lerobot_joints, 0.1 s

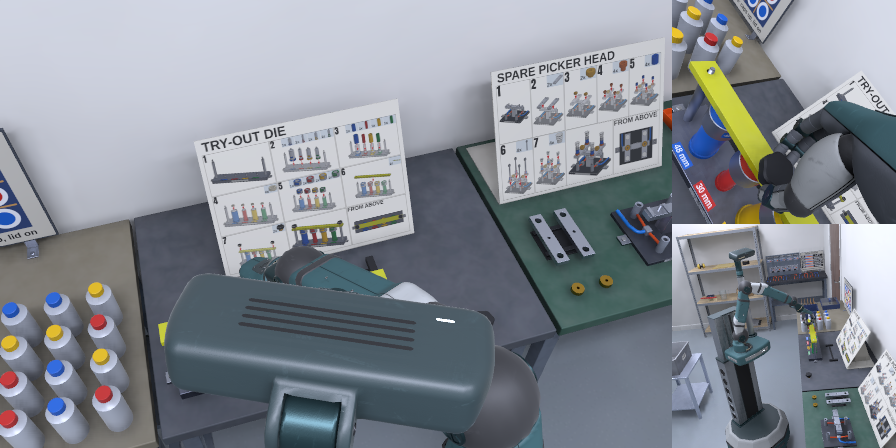R joints -64 10 113 21 -1, 280 478 206, 0 -1 -100, 44 90 -1, 34, tips 15 23 124, 22 72 125, 4 71 125. Torso joints 625. Base. Camera -201 78 1166, 56 30 -77, 46 -89 -1
{"j1.pos": -63.7, "j2.pos": 10.1, "j3.pos": 112.7, "j4.pos": 20.8, "j5.pos": -0.6, "grip.pos": 35, "thumb_x.pos": 15.0, "thumb_y.pos": 22.6, "thumb_z.pos": 124.0, "index_x.pos": 21.5, "index_y.pos": 71.6, "index_z.pos": 125.3, "middle_x.pos": 4.0, "middle_y.pos": 71.1, "middle_z.pos": 125.0, "t1.pos": 624.9, "forward.pos": 0.0, "left.pos": 0.0, "turn_left.pos": 0.0}

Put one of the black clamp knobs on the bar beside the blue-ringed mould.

{"j1.pos": -68.6, "j2.pos": 15.3, "j3.pos": 105.9, "j4.pos": 21.9, "j5.pos": -0.3, "grip.pos": 20, "thumb_x.pos": 16.1, "thumb_y.pos": 37.6, "thumb_z.pos": 120.5, "index_x.pos": 21.0, "index_y.pos": 60.9, "index_z.pos": 123.1, "middle_x.pos": 4.2, "middle_y.pos": 66.3, "middle_z.pos": 123.7, "t1.pos": 624.9, "forward.pos": -0.2, "left.pos": 0.0, "turn_left.pos": 0.0}
